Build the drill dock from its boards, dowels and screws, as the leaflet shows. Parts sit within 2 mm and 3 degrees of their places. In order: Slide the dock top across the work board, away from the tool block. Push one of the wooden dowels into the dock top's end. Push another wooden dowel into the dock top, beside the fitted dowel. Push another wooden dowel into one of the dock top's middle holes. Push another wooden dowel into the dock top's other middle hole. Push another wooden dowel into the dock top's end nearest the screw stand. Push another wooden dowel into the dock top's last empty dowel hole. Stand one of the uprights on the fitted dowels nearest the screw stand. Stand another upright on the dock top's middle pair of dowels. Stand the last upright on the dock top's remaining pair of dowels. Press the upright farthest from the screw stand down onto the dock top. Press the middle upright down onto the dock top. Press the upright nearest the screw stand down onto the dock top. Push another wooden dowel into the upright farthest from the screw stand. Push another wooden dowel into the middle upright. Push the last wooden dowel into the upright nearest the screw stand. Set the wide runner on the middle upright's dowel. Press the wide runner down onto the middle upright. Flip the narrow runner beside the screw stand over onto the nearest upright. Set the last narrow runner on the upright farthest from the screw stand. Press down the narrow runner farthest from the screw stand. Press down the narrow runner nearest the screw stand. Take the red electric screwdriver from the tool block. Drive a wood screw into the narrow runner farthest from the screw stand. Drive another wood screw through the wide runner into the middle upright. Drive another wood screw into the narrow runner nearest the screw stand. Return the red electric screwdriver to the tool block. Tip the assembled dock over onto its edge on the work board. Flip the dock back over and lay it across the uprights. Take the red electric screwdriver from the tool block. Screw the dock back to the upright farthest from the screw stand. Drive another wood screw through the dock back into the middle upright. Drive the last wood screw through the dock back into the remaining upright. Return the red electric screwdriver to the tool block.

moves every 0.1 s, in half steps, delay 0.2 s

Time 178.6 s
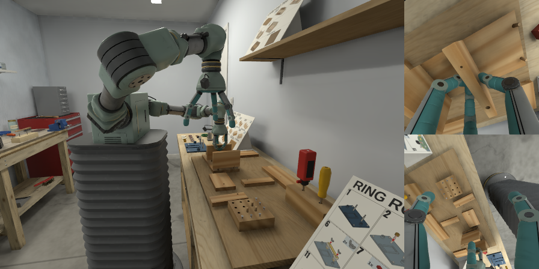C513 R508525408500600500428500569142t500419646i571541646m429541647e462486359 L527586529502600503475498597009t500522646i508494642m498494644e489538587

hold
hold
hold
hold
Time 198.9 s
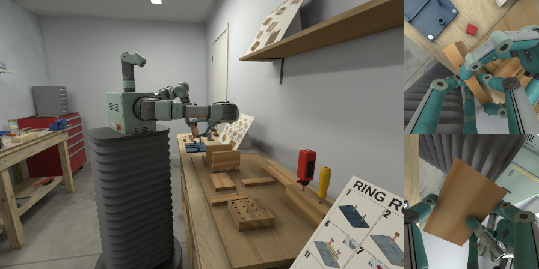C513 R489557564404526508474403502096t500425645i540528647m464526646e531528492 L485557565525597496596474493010t500521645i508493643m498493645e439508629

Rt500497500i512504500m488505500
Rt500494500i523509499m473511499
Rt500495501i526512499m470513499 Lm519520481
Rt500498502i518509500m479510500 L496496500
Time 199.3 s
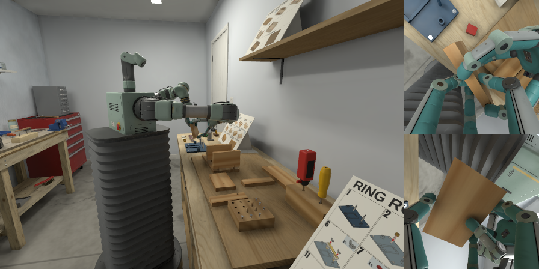C513 R489558564404526508474403502106t500421644i545529647m459528646e531528492 L485557565525597496596474493010t500521646i508493643m498494645e439508629

Rt500501502i508504500m491504500
hold
Rt500502500
Rt500502500 Lt500477488m518520482
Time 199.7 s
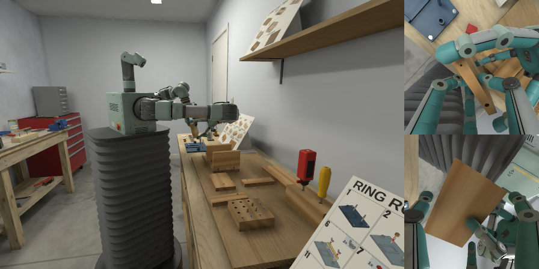C513 R489558564404526508474403502142t500416646i571541646m429541646e531528492 L485557565525597496596474493010t500522646i508493643m498494645e439508629

hold
R510494499
R534488498
R559480494500500498500
R571476491500500496500
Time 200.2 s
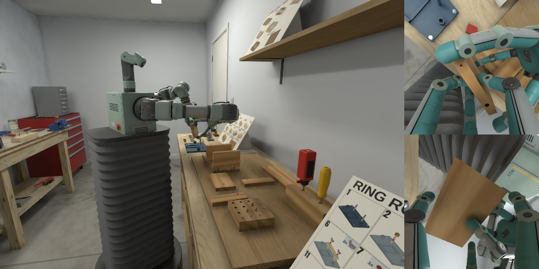C513 R489557564404526508474403502142t500419646i571541647m429541646e531528492 L485557565525597496596474493010t500522646i508493643m498494645e439508629

R570472475499500488500e502464502 Lm517521483
R560470452498500474500e502444476
R546464423497500456500e501424436 L508502499498482504500
R535460400496500440500 L528514496491448507500
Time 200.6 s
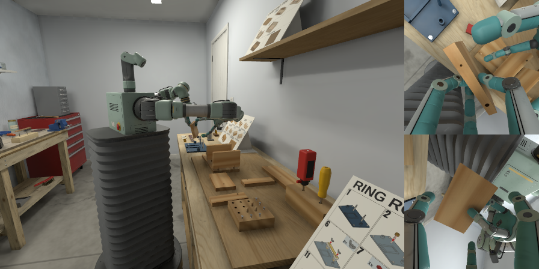C513 R500555563404528508472404502142t500419646i571541647m429541646e531525493 L485557565525597496596474493010t500522646i508494643m498494645e439508629

R531458384495500429500 L551524492485414513500
R529458378495500425500 L567530491483394515500
R529458376495498425500 L571534493483386517500
R529460378495498425500 L571532495485388515500
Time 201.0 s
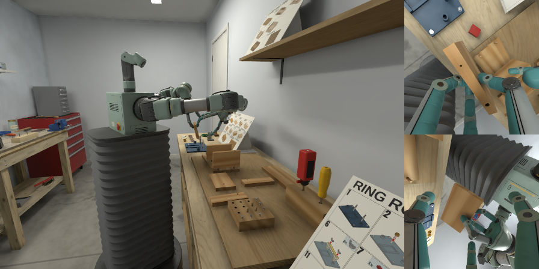C513 R507550549416554507447416504142t500419646i571541647m429541646e530513479 L489559565522597497597478514010t500522646i508494643m498494645e441510626

R527460378493498425500 L565532495487392513500
R525460377494500423500 L561528494489396511500m516522483
R525460377494500423500 L557528494491402511500
R525462377496500423500 L557526494491404511500
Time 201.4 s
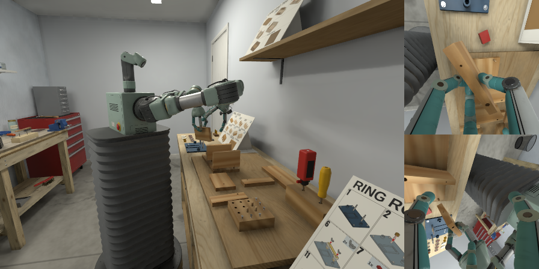C513 R513545528445583505417444506142t500419646i571541647m429541646e524502459 L501565564514599500571490570010t500522646i508494643m498494645e448516617

R522466389495500431500 L557528494493406512500
R519472409496500444500 L561532494495402512500t501476487e536532422
R511480439495500462500 L554538496497410510500
R504488468 L542548497497428508500
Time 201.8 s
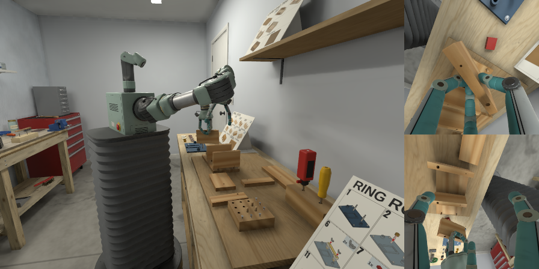C513 R518540509483599502402483508142t500419646i571541647m429541646e515500441 L510570562506600500525498597010t500522646i508494643m497494645e454521608

L524546498500454504500
L510530501500476502500
hold
L496500500t501476487m515523484
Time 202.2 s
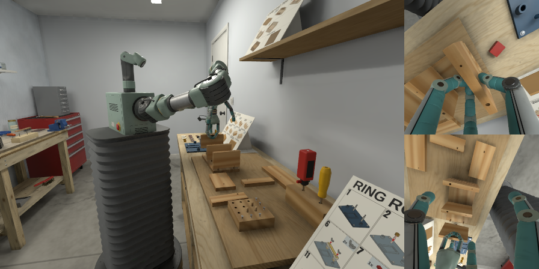C513 R521538501500600500400500508142t500419646i571541647m429541646e512501435 L518577561500600500482500598010t500522646i508494643m497494645e458526598

hold
hold
hold
hold
